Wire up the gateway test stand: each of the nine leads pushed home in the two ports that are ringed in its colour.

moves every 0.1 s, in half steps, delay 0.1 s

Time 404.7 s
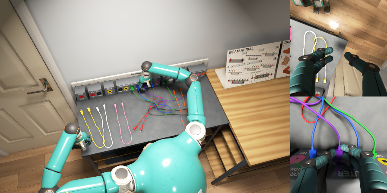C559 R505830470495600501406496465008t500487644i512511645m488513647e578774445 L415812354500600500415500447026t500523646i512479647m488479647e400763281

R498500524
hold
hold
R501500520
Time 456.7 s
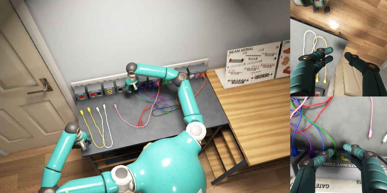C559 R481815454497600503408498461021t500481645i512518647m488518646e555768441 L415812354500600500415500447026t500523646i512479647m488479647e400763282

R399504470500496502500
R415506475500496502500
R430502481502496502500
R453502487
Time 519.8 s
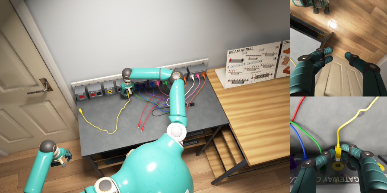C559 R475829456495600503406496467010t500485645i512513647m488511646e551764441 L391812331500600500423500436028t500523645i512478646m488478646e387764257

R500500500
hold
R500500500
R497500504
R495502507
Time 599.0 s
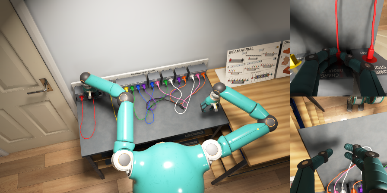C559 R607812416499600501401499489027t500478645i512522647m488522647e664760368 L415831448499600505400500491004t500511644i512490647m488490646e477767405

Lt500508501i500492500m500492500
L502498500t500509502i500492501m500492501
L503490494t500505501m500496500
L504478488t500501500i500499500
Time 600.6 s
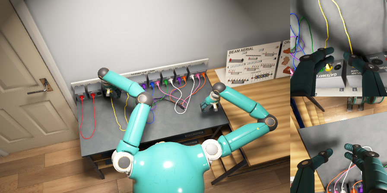C559 R607812416499600500401499489027t500478645i512522647m488522647e664759368 L458814440520598496403520514022t500520645i512481646m488481646e504753395

L605502500497518481500e538496480
L607506502497518481500e535500481
L603512504499516484500e535506483
L597518503500512486500e535508483
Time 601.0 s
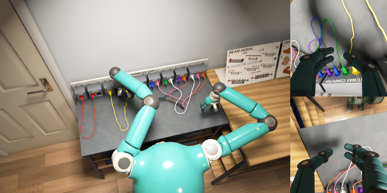C559 R607812416499600500401499489027t500478645i512522647m488522647e664760368 L482815441532594490409533526022t500520645i512481646m488481646e513753391

L581524502500508490500e531510485
L562526502499506494500
L542522502
L526516502
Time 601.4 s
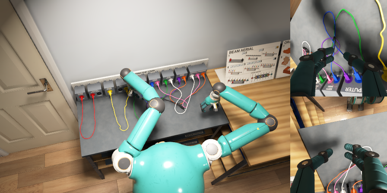C559 R607812416499600501401499489027t500478645i512522647m488522647e664759368 L500819441538592487414540532022t500520645i512481646m488481646e520755388

L512508502
hold
hold
hold
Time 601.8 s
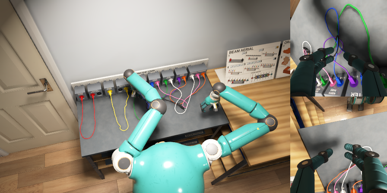C559 R607812416499600501401499489027t500478645i512522647m488522647e664759368 L503822441538591487414540532022t500520645i512481646m488481646e521757387

L500504498
L505510497t500496499i500503499m500502499
L509520495t500497500i500503500m500502500
L511528494t500498500i500502500
L513536492t500494498i500505499m500505499
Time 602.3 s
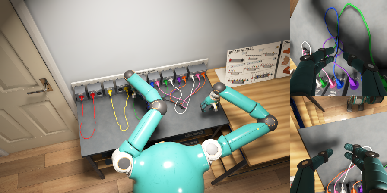C559 R607812416499600501401499489027t500478645i512522647m488522647e664759368 L504824441538592487414540532018t500517645i512483646m488482646e523758387

L514540490498500500500t500501500i500500501m500499500
L511536492t500496499i500503499m500502499
L511530494t500501501i500500501m500500501
L509522493t500498500i500503499m500502500
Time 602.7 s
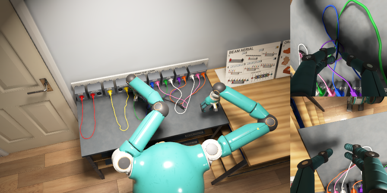C559 R607812416499600501401499489027t500478645i512522647m488522647e664759368 L507832439538591486415541532014t500515644i512485646m488484646e525762386

L507514495t500494498i500506498m500505499
L502508498t500501501i500499500m500500501
Lm500499501
L500500500
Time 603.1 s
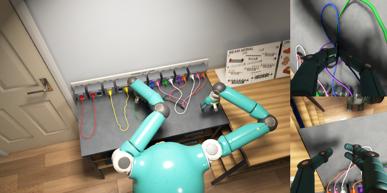C559 R607812416499600501401499489027t500478645i512522647m488522647e664759368 L508836438538591486415541532007t500512644i512489645m488487645e527764386

Lt500498501i500502501m500503500
Lt500496500m500505500
Lt500495500i500504500
Lt500495500i500505500m500505500
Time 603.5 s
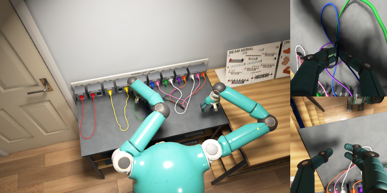C559 R607812416499600501401499489027t500478645i512522647m488522647e664759368 L508836438538591486415541532007t500512645i512488647m488489647e527764386

Lt500495500i500505500m500505500
Lt500495500i500505500m500505500
Lt500494500i500506500m500506500
Lt500493499i500507499m500507499
Lt500498499i500508499m500508499
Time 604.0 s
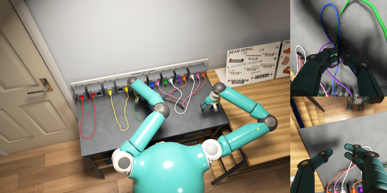C559 R607812416499600501401499489027t500478645i512522647m488522647e664759368 L508836438538591486415541532000t500508647i512492648m488493648e527764386

Lt500493497i500506498m500505498
Lt500488495i500509496m500509496
Lt500482492i500512494m500512494
Lt500482491i500513493m500513493
Lm500513494
Li500513494m500512494
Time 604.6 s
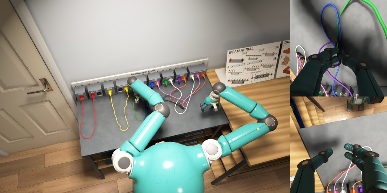C559 R607812416499600501401499489027t500478645i512522647m488522647e664759368 L508836438538591486415541532000t500506646i512494647m488495647e527764386

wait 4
L496496499
L490490496
L483484493e496486501
L475478492e490480500
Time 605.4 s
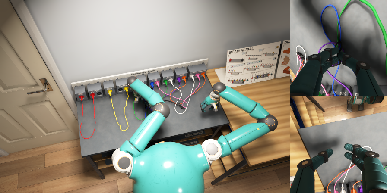C559 R607812416499600501401499489027t500478645i512522647m488522647e664759368 L507835438538591486415541532000t500506646i512494647m488495647e526763386

L469472489
L466470487
L469468489
L473474492
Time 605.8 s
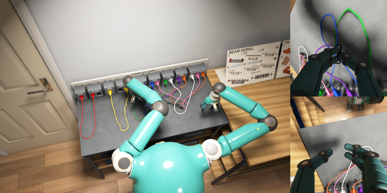C559 R607812416499600500401499489027t500478645i512522647m488522647e664759368 L501829435539591486415541532000t500506646i512494647m488495647e524759386

L481482493
L487488494
hold
hold
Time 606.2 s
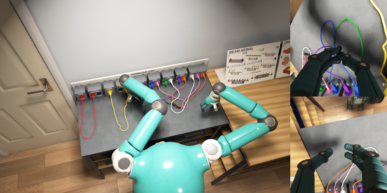C559 R607812416499600501401499489027t500478645i512522647m488522647e664759368 L497825434539591486415541532000t500506646i512494647m488495647e523757386

hold
hold
hold
L494494499500500502500
L489488494500498502500
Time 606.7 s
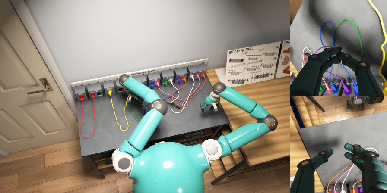C559 R607812416499600501401499489027t500478645i512522647m488522647e664759368 L497824434538591486415541532000t500506646i512494647m488495647e523757386

L481478491502494502500
L474470486501492504500
L466460483503488507500
L463454480503486509500e498468486
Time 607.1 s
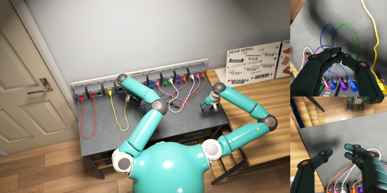C559 R607812416499600501401499489027t500478645i512522647m488522647e664759368 L493820432537592488412539529000t500506646i512494647m488495647e523754385

L459452477503484509500e499466484
L457450477505482509500
L457450479504480511500
L459450479504478511500
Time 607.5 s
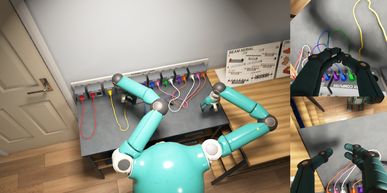C559 R607812416499600501401499489027t500478645i512522647m488522647e664759368 L484810427532595495407532519000t500506646i512494647m488495647e523748382

L459450479506478511500
L457450479506480511500
L457450479506480511500
L458450481508478511500
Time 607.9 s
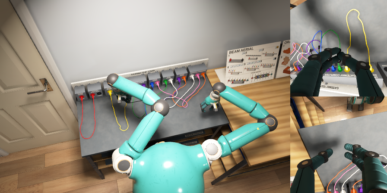C559 R607812416499600501401499489027t500478645i512522647m488522647e664759368 L475799423524597504403524505000t500506646i512494647m488495647e523743379

L458452481508478511500
L458450481508478511500
L456450483509478509500
L456450483511478510500e492476487
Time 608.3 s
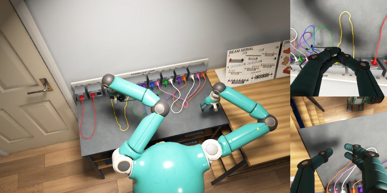C559 R607812416499600500401499489027t500478645i512522647m488522647e664759368 L465788419514598514402516490000t500506646i512494647m488495647e523739376

L456452483511480510500e494476485
L458450483511482510500e491482491
L456448483509482509500e491496505
L456450483509482509500e488500510
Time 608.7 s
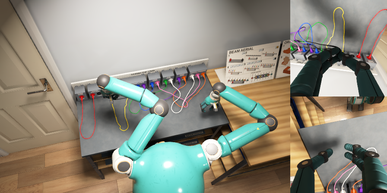C559 R607812416499600501401499489027t500478645i512522647m488522647e664760368 L456777416505597523404510476000t500506646i512494647m488495647e521735374

L458452485509484507500
L460454486509486507500e483492507
L466458487507488505500e482498513
L471468491505492505500e482496509
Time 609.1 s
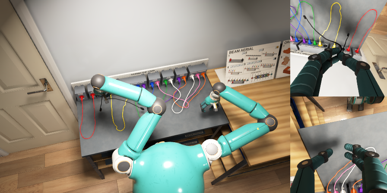C559 R607812416499600501401499489027t500478645i512522647m488522647e664759368 L446766413495595530407506465000t500506646i512495647m488496647e517733375

L479478495504494503500e488494502
L486484496504496503500
L494492497
hold
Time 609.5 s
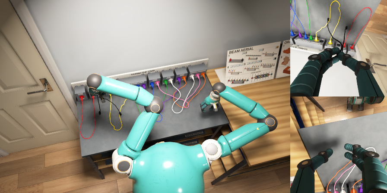C559 R607812416499600500401499489027t500478645i512522647m488522647e664760368 L441761411491594532409505460000t500506646i512495647m488496647e514732377

hold
L500500500
hold
hold
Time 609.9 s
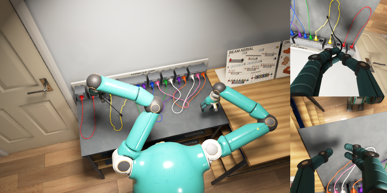C559 R607812416499600501401499489027t500478645i512522647m488522647e664760368 L441761411491594533409505460000t500506646i512495647m488496647e514732376

hold
hold
hold
hold
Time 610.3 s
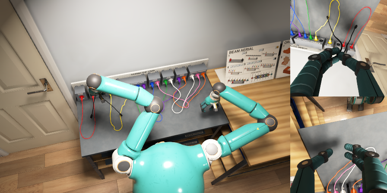C559 R607812416499600501401499489027t500478645i512522647m488522647e664760368 L441760411491594533408505460000t500506646i512495647m488496647e514732376

hold
hold
hold
hold
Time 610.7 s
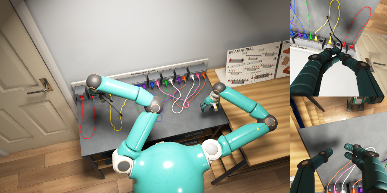C559 R607812416499600501401499489027t500478645i512522647m488522647e664760368 L441760411491594533408505460000t500506646i512495647m488496647e514732376

hold
hold
hold
hold
